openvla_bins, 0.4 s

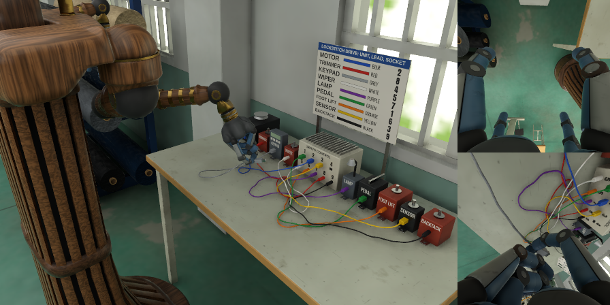R 91 34 1435, 45 86 23, 81 -29 -52, 0, tips 0 32 125, 9 0 164, -1 -29 69, -9 0 163. L -573 -405 1880, 2 89 45, 99 4 -13, 195, tips 0 110 179, 110 0 179, 0 -110 179, -110 0 179. Base. Camera 1640, -2 -89 -45

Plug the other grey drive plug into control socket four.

182 128 127 129 51 102 0 128 128 128 128 128 128 128 128 128 128 128 128 128 128 128 128 128 128 255 128 128 128 128 128 128 128 128 128 128 128 128 128 128 128
